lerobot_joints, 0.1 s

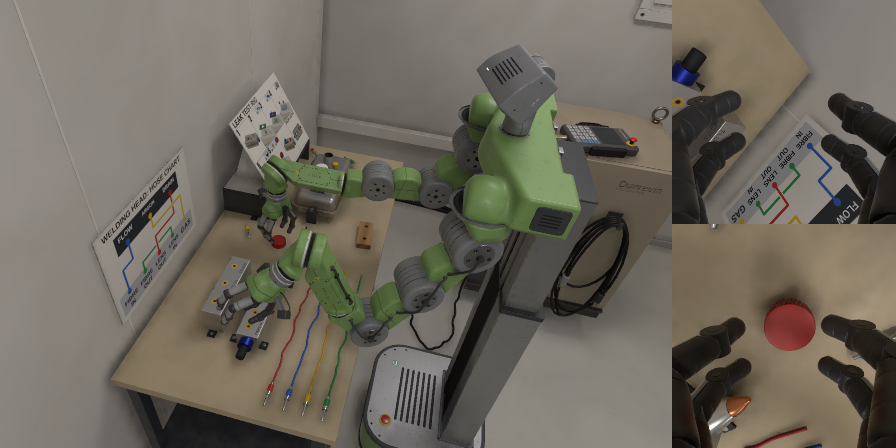R joints -11 30 49 19 139 121 -90, 637 -90 58, 0 1 -100, -50 -87 -1, 56, tips 18 -36 147, 18 36 146, -18 36 147, -18 -36 146. L joints 22 33 -5 129 110 159 -48, 561 395 250, 60 24 -76, 51 62 60, 64, tips 18 40 147, 18 -40 147, -18 -39 146, -18 39 146. Torso joints 682. Base. Camera 236 1013 1136, 14 -74 -66, -97 -24 7
{"right_j1.pos": -10.7, "right_j2.pos": 30.2, "right_j3.pos": 48.8, "right_j4.pos": 18.7, "right_j5.pos": 139.2, "right_j6.pos": 120.5, "right_j7.pos": -90.5, "right_grip.pos": 44, "right_thumb_x.pos": 18.0, "right_thumb_y.pos": -36.1, "right_thumb_z.pos": 146.6, "right_index_x.pos": 18.4, "right_index_y.pos": 35.8, "right_index_z.pos": 146.4, "right_middle_x.pos": -18.4, "right_middle_y.pos": 35.7, "right_middle_z.pos": 146.5, "right_ring_x.pos": -18.4, "right_ring_y.pos": -35.6, "right_ring_z.pos": 146.3, "left_j1.pos": 22.5, "left_j2.pos": 33.4, "left_j3.pos": -5.3, "left_j4.pos": 129.2, "left_j5.pos": 110.1, "left_j6.pos": 159.5, "left_j7.pos": -47.5, "left_grip.pos": 51, "left_thumb_x.pos": 18.4, "left_thumb_y.pos": 40.2, "left_thumb_z.pos": 146.5, "left_index_x.pos": 18.4, "left_index_y.pos": -39.9, "left_index_z.pos": 146.6, "left_middle_x.pos": -18.4, "left_middle_y.pos": -39.3, "left_middle_z.pos": 146.2, "left_ring_x.pos": -18.4, "left_ring_y.pos": 39.5, "left_ring_z.pos": 146.2, "t1.pos": 682.4, "forward.pos": 0.0, "left.pos": 0.0, "turn_left.pos": 0.0}

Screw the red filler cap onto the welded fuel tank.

{"right_j1.pos": -10.7, "right_j2.pos": 29.4, "right_j3.pos": 46.9, "right_j4.pos": 19.7, "right_j5.pos": 140.0, "right_j6.pos": 118.1, "right_j7.pos": -89.2, "right_grip.pos": 45, "right_thumb_x.pos": 18.0, "right_thumb_y.pos": -36.3, "right_thumb_z.pos": 146.6, "right_index_x.pos": 18.4, "right_index_y.pos": 35.2, "right_index_z.pos": 146.3, "right_middle_x.pos": -18.4, "right_middle_y.pos": 35.5, "right_middle_z.pos": 146.5, "right_ring_x.pos": -18.4, "right_ring_y.pos": -35.9, "right_ring_z.pos": 146.3, "left_j1.pos": 22.5, "left_j2.pos": 33.4, "left_j3.pos": -5.3, "left_j4.pos": 129.2, "left_j5.pos": 110.1, "left_j6.pos": 159.5, "left_j7.pos": -47.6, "left_grip.pos": 51, "left_thumb_x.pos": 18.4, "left_thumb_y.pos": 40.3, "left_thumb_z.pos": 146.5, "left_index_x.pos": 18.4, "left_index_y.pos": -40.2, "left_index_z.pos": 146.6, "left_middle_x.pos": -18.4, "left_middle_y.pos": -38.9, "left_middle_z.pos": 146.3, "left_ring_x.pos": -18.4, "left_ring_y.pos": 39.8, "left_ring_z.pos": 146.2, "t1.pos": 682.4, "forward.pos": 0.0, "left.pos": 0.1, "turn_left.pos": 0.0}
